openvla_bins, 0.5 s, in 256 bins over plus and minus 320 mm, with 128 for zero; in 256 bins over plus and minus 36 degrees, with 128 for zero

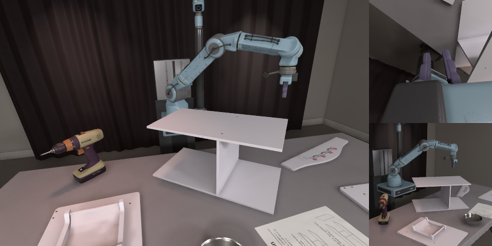R 463 -136 904, 5 94 34, -47 32 -82, 22. Base. Camera 519, -5 -94 -34

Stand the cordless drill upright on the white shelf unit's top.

128 128 128 128 128 128 78 128 109 128
